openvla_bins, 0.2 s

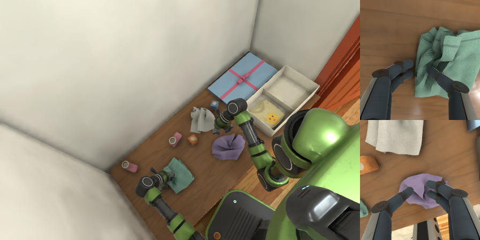R 233 62 1216, 15 43 89, 91 -40 4, 25, tips 0 -22 145, 12 21 147, -12 21 147. L -68 346 1223, 19 39 90, 73 -68 13, 28, tips 0 23 146, 12 -22 147, -12 -22 147. Base. Camera 1257, -15 -43 -89

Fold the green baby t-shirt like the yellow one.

128 128 128 128 128 128 52 128 128 128 128 128 128 128 128 128 128 128 129 128 128 128 55 128 128 128 128 128 128 128 128 128 128 128 128
